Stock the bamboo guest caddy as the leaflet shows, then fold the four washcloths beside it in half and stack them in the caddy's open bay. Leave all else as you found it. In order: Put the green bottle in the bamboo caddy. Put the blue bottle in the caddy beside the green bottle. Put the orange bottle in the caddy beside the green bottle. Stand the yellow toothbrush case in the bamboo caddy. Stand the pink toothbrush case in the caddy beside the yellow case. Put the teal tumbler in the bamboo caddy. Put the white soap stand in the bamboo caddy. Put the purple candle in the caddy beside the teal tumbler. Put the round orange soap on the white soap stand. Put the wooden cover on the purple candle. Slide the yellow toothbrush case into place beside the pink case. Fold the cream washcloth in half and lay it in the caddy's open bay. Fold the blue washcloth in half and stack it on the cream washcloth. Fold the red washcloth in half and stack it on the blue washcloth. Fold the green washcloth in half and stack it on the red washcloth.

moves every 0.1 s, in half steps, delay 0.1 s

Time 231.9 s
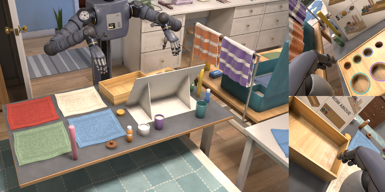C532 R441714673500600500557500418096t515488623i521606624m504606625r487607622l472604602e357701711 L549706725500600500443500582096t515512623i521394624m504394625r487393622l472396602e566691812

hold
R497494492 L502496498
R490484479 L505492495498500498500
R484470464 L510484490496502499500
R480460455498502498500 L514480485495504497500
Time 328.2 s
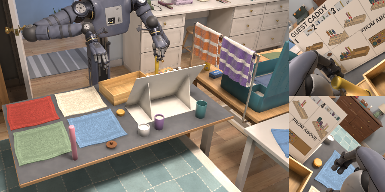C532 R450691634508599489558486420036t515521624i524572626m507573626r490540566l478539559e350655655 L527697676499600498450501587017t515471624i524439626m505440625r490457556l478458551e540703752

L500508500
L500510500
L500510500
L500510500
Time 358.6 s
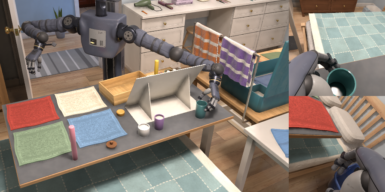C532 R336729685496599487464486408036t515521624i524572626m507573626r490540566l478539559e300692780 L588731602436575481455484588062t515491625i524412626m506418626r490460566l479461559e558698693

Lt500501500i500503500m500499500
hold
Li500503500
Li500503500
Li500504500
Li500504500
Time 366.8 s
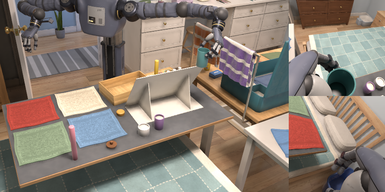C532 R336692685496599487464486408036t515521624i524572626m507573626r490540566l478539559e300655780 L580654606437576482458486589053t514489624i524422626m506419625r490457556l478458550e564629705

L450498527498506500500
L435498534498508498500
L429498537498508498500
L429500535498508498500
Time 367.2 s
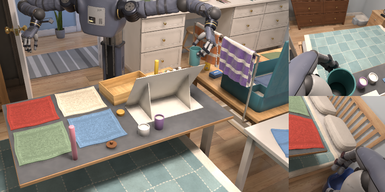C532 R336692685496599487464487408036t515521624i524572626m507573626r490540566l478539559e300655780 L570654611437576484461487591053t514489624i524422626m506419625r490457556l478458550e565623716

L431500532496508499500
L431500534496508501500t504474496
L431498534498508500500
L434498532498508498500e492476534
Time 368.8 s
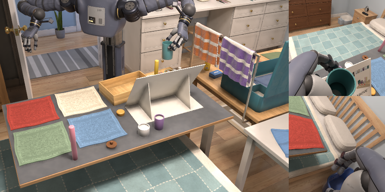C532 R336692685496599487464486408036t515521624i524572626m507573626r490540566l478539559e300655780 L538654626437576488472492596053t515489624i524422626m506420625r490457556l478458550e563614735

R508500490500496500500 L493500493498502500500 B500500513
R508500490 L486500488498504500500 B500500516
R507500493500498500500 L479498485500504500500 B500500518
R507500493500498500500 L474498480500504500500 B500500519
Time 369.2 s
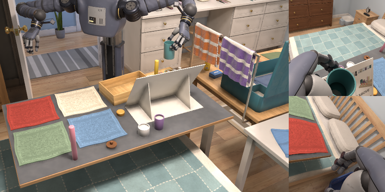C532 R341692679496599487469486406036t515521624i524572626m507573626r490540566l478539559e299658771 L541654628437576487471492595053t515489624i524422626m506420625r490457556l478458550e565615738

R505500495500498500500 L468498477500506500500 B500500520
R503500495500498500500 L465500476500508500500 B500500522
R504500497 L465500474500508500500 B500500522
L465498472500508500500 B500500522
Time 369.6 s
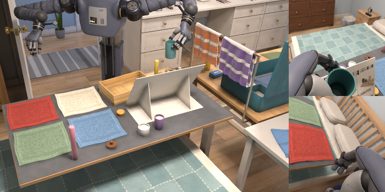C532 R347692672497599487477486404036t515521624i524572626m507573626r490540566l478539559e299659761 L543654629437576486469492595053t515489624i524422626m506420625r490457556l478458550e567616740

R500500500 L462498470500508500500 B500500521
R498500500 L461498472500508500500 B500500520
R496500503 L461498472500508500500 B500500518
R495500505 L465498474498506500500 B500500516
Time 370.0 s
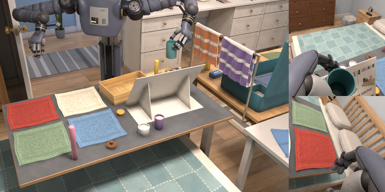C532 R354692666498599487483486402036t515521624i524572626m507573626r490540566l478539559e300660751 L543654630437577486469492595053t515489624i524422626m506420625r490457556l478458550e570618740

R495500505500502500500 L469500475498506500500 B500500514
R493498505 L472498478500506500500 B500500511
R491500508500502500500 L475498482500506500500 B500500507
R489500508500502500500 L479498485 B500500504
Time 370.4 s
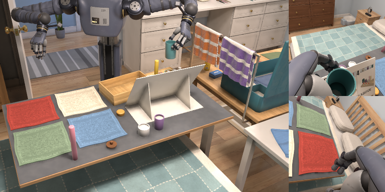C532 R357692663499599487486487402036t515521624i524572626m507573626r490540566l478539559e300658747 L542654629437576486470492595053t515489624i524422626m506420625r490457556l478458550e572621739

R489500508500502500500 L482498489500502500500
R491500508500502500500 L486500492500502500500
R493500507500502500500 L491500495
R497498505500502500500 L495498497500502500500e499498494
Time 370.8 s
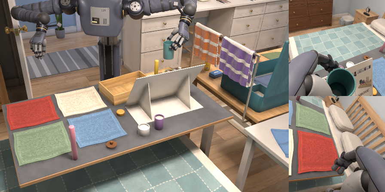C532 R356692664498599487486487402036t515521624i524572626m507573626r490540566l478539559e300656749 L539654627437576487471492595053t515489624i524422626m506420625r490457556l478458550e573624736

hold
hold
hold
hold
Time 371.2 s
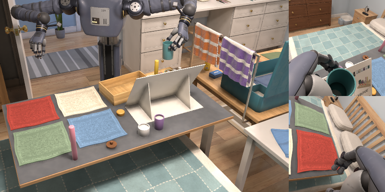C532 R355692665498599487485487402036t515521624i524572626m507573626r490540566l478539559e299655749 L539654626437576488472492596053t515489624i524422626m506420625r490457556l478458550e573624735

L484502503
L467506506500502500500
L449510511
L435512513498504500500
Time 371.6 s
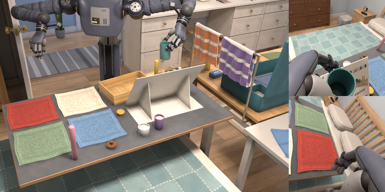C532 R355692665498599487485487402036t515521624i524572626m507573626r490540566l478539559e299655749 L534655627437577489473492596053t515489624i524422626m506420625r490457556l478458550e573623735

L427512513498504500500
L421514514500504500500
L419516514500504500500
L419516514498504500500e497496480
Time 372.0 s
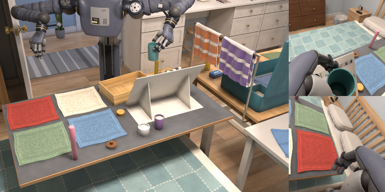C532 R355692665498599487485487402036t515521624i524572626m507573626r490540566l478539559e299655749 L517658630437577490476493597053t515489624i524422626m506420625r490457556l478458550e572622734

L422516516498504500500e498500478
L420516516500506500500e498508468
L419514514e499516462
L421516514500504500500e493498459
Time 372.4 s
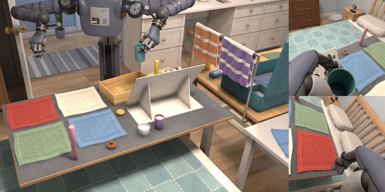C532 R355692665498599487485487402036t515521624i524572626m507573626r490540566l478539559e299655749 L499662633436577492479493598053t515489624i524422626m506420625r490457556l478458550e572622729

L423514513498504500500e481460459
L421514514498504500500e470438455
L417514514498504502500
L417514514500504502500
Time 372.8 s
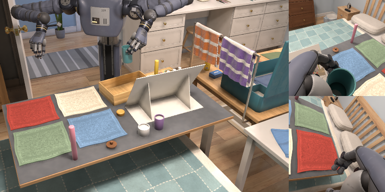C532 R355692665498599487485487402036t515521624i524572626m507573626r490540566l478539559e299655749 L482666636436577493482494598053t515489624i524422626m506420625r490457556l478458550e568615719

L419516514500504500500
L423516513498504500500
L429514512498504502500
L439510511500504502500
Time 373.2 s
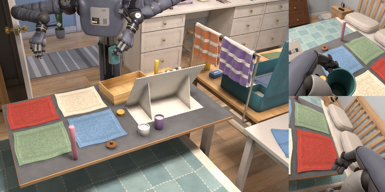C532 R355692665498599487485487402036t515521624i524572626m507573626r490540566l478539559e300655749 L464670640436577495486495599053t515489624i524422626m506420625r490457556l478458550e559606705

L455506510
L471504507498502500500
L484502503
L496500501500500500500
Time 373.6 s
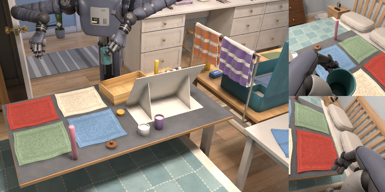C532 R355692665498599487485487402036t515521624i524572626m507573626r490540566l478539559e300655749 L455671641436576496488495599053t515489624i524422626m506420625r490457556l478458550e552604696

hold
hold
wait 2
B500500502
B500500508
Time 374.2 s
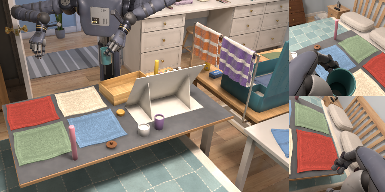C532 R355692665498599487485487402036t515521624i524572626m507573626r490540566l478539559e299655749 L454671641436576496487495599053t515489624i524422626m506420625r490457556l478458550e552604696

B500500517
B500500525
L504500501 B500500533
B500500541
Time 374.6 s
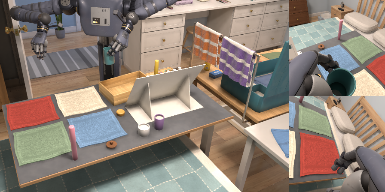C532 R360692661499599487489487402036t515521624i524572626m507573626r490540566l478539559e300655743 L460671642436576493483495598053t515489624i524422626m506420625r490457556l478458550e555604701

R502500500 B500500548
B500500555
R502498500 B500500561
B500500566
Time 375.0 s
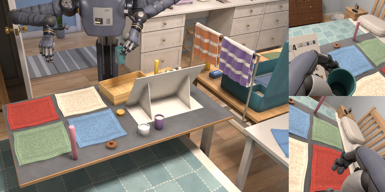C532 R376692651501599487503487401036t515521624i524572626m507573626r490540566l478539559e305656723 L478671647438576484469495595053t515489624i524422626m506420625r490457556l478458550e563604718

B500500570
R502500502 B500500574
B500500577
L502500502t501473495m501512497 B500500580
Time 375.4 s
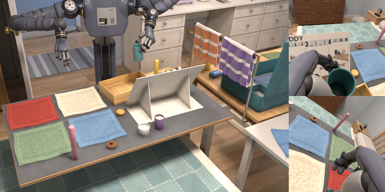C532 R402692640504599487524487404036t515521624i524572626m507573626r490540566l478539559e317656695 L502671657442576471449495586053t515489624i524422626m506420625r490457556l478458550e570604746

B500500581
L500498502 B500500581
B500500581
B500500579
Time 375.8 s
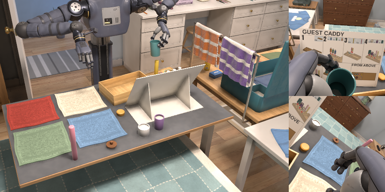C532 R434692634507599488547487413036t515521624i524572626m507573626r490540566l478539559e338656667 L526671676451576458430495571053t514489624i524422626m507419625r490457556l478458550e570605779

B500500577
B500500574
B500500570
B500500564
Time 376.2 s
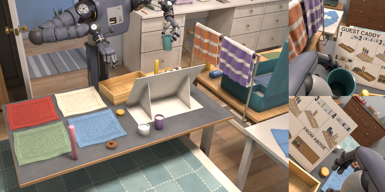C532 R464692637509599490567487427036t515521624i524572626m507573626r490540566l478539559e364656646 L545671700463576447415495552053t514489624i524422626m507419625r490457556l478458550e563605810

Lt503473496i498515497 B500500559
R498500498 B500500553
B500500546
L498500498 B500500538
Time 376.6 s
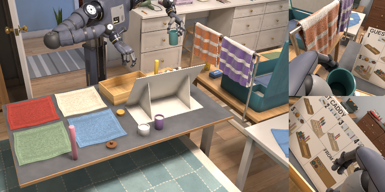C532 R487692644511599492579487440036t515521624i524572626m507573626r490540566l478539559e387656634 L555671720473576441407495536053t514489624i524422626m507419625r490457556l478458550e552605832

B500500531
L500498498t504473495 B500500523
R498500498 L500498498 B500500514
R496500499 B500500506
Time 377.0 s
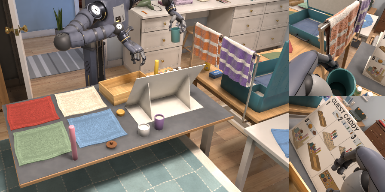C532 R499692649511599493585487448036t515521624i524572626m507573626r490540566l478539559e400656629 L558671732479576439404495526053t514489624i524422625m507420625r490457556l478458550e545604842

hold
L498498498
hold
hold
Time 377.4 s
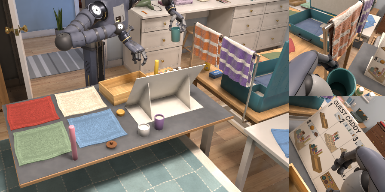C532 R500692649512599493585487449036t515521624i524572626m507573626r490540566l478539559e401655629 L559671733480576439403495525053t515489624i524422625m507420625r490457556l478458550e544604843

hold
R488496488500504500500t500494500i500506500m500506500
R475494472500510500500
R464490456498514498500
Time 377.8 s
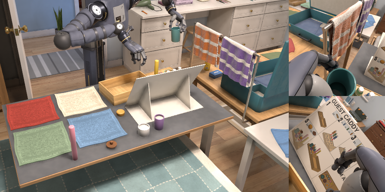C532 R498691647511599493584487447041t515519625i524575626m507575626r490540566l478539559e399654629 L559671733480576439403495525053t515489624i524422625m507420625r490457556l478458550e545604843

R454488445498518498500
R447486438498520498500
R444486433498520498500
R443484431498522498500
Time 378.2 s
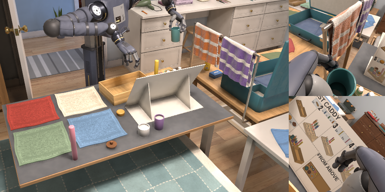C532 R488689635511599490576485437047t515516624i524578626m507579626r490540566l478539559e387638634 L558671733480576439403495525053t515489624i524422625m507420625r490457556l478458550e545604843

R443484431498522498500
R443484431498522498500
R443486431498522498500
R443486431498524498500
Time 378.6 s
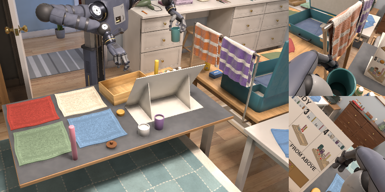C532 R475685619511598486564483425047t515516624i524578626m507579626r490540566l478539559e377621644 L559671733480576439403495525053t515489624i524422625m507420625r490457556l478458550e545604843

R443486431498524498500
R443484431498522498500
R445484430498522498500
R449486428498522498500
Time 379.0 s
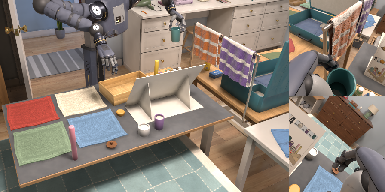C532 R463682603510598483549481415047t515516624i524578626m507579626r490540566l478539559e372614651 L559671733480576439403495525053t515489624i524422625m507420625r490457556l478458550e545604843

R452490425498520498500
R456490422498518500500
R462490419498516500500
R467492416496516501500
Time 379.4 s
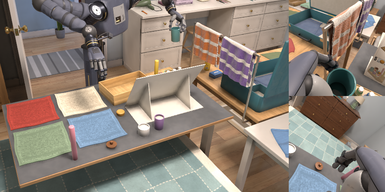C532 R452679586508598481536479409047t515516624i524578626m507579626r490540566l478539559e371611653 L559671733480576439403495525053t515489624i524422625m507420625r490457556l478458550e545604843

R469494416496516501500
R469494416496516499500
R471492416496516499500
R469492416498516500500
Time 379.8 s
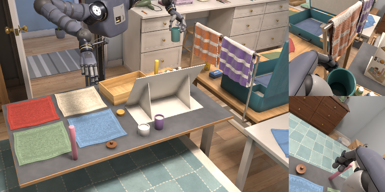C532 R445678567506597478525477406047t515516624i524578626m507579626r490540566l478539559e374614649 L559671733480576439403495525053t515489624i524422625m507420625r490457556l478458550e545604843

R469492414498516500500
R471492414496516501500 Lm499513498
R471492416496514501500
R471492414496514499500
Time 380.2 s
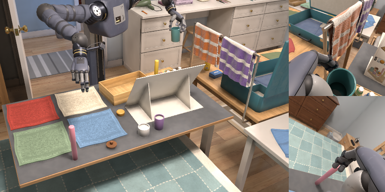C532 R439676548503597476514476404047t515516624i524578626m507579626r490540566l478539559e378621642 L559671733480576439403495525053t515489624i524422625m506420625r490457556l478458550e545604843

R471492414496516499500
R471492414496516501500
R471492414494516501500
R473494424496516501500
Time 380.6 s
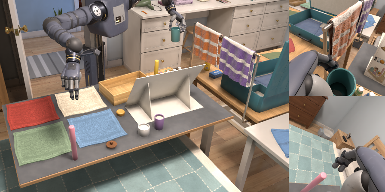C532 R432674529500597474503474403047t515516624i524578626m507579626r490540566l478539559e386636634 L558671733480576439403495525053t515489624i523422625m506420626r490457556l478458550e545604843

R477496435496512501500
R485496450496510501500
R490494467
R497494484
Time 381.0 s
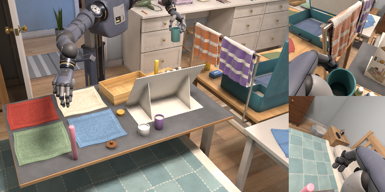C532 R427674516499596474494474404048t515516624i524578626m507579626r490540566l478539559e403652628 L559671732480576439403495525053t515489624i523422625m506420626r490457556l478458550e545604843

hold
hold
R498498498500502500500
R498498498500502500500
